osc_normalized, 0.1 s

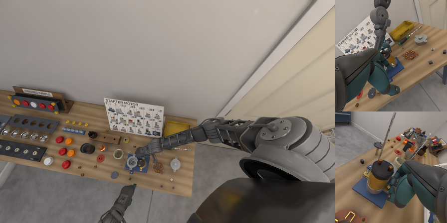R 396 -9 68, -10 12 -99, 77 63 0, 0, tips 15 36 106, 19 56 108, 6 44 74, -10 41 66. L 281 159 173, 0 0 -100, -46 89 0, 36, tips 15 -12 124, 16 -82 126, 6 -43 74, -10 -40 66. Base. Camera 201 -46 1027, 28 -32 -90, -75 -66 0

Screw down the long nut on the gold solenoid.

[0.000, 0.000, 0.000, 0.000, 0.000, 0.000, 0.90, -0.002, -0.008, -0.005, -0.002, 0.014, 0.000, 0.000, 0.000, 0.000, 0.000, 0.000, 0.000, 0.000, 0.000, 0.000, 0.000, 0.000, 0.000, 0.25, 0.000, 0.000, 0.000, 0.000, 0.000, 0.000, 0.000, 0.000, 0.000, 0.000, 0.000, 0.000, 0.000, 0.000, 0.000]
